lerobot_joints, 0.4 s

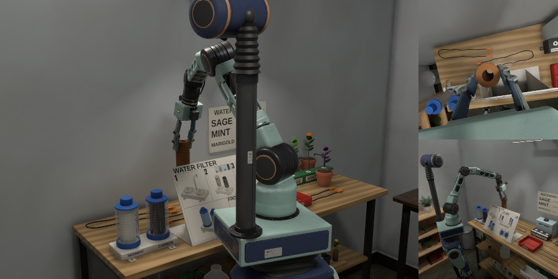R joints -33 32 -36 85 28 55 150, 635 113 323, 27 10 -96, 35 -94 0, 54. Torso joints 441. Base. Camera -1157 584 777, 93 -30 -23, -31 -95 -1
{"j1.pos": -33.3, "j2.pos": 32.3, "j3.pos": -35.5, "j4.pos": 84.6, "j5.pos": 28.3, "j6.pos": 54.7, "j7.pos": 150.1, "grip.pos": 39, "t1.pos": 441.0, "forward.pos": 0.0, "left.pos": 0.0, "turn_left.pos": 0.0}

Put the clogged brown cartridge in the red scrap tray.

{"j1.pos": -23.7, "j2.pos": 30.5, "j3.pos": -37.7, "j4.pos": 78.3, "j5.pos": 28.2, "j6.pos": 63.2, "j7.pos": 145.6, "grip.pos": 36, "t1.pos": 441.0, "forward.pos": 0.0, "left.pos": 0.0, "turn_left.pos": 0.0}
